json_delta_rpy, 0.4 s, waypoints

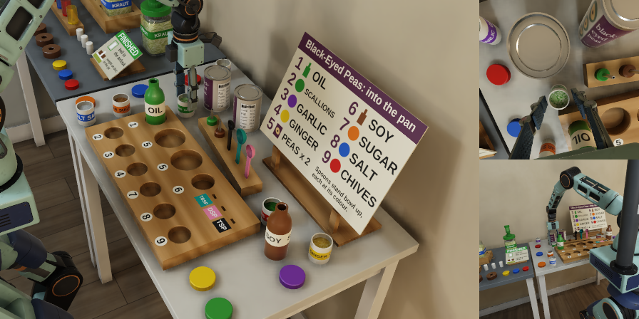R 578 224 58, 0 0 -100, 0 -100 0, 60. Base. Camera 21 -940 951, 41 64 -65, 86 -50 5

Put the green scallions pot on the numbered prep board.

{"arm": {"position": {"x": -0.2, "y": -0.2, "z": -8.9}, "rotation": {"roll": -0.1, "pitch": -0.1, "yaw": -0.1}, "grip": 0.30}, "base": {"forward": -0.4, "left": -0.4, "turn_left": 0.0}}
